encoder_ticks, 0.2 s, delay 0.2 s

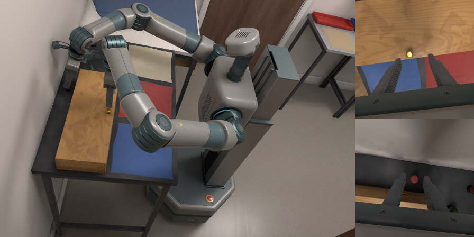R joints 104 13 -95 70 -88 85 -123, 762 -39 54, 25 0 -97, 0 -100 0, 42. L joints 121 29 -97 98 -62 95 -111, 560 117 160, 0 0 -100, 0 -100 0, 65. Torso joints 463. Base. Camera 510 915 1054, -19 -62 -76, -97 2 23
3237,2194,966,2843,1042,3017,648,42,3427,2374,948,3159,1342,3129,781,65,463,0,0,2048

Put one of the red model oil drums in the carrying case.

3227,2195,961,2848,1034,3008,652,42,3427,2374,948,3159,1342,3129,781,65,463,0,0,2048
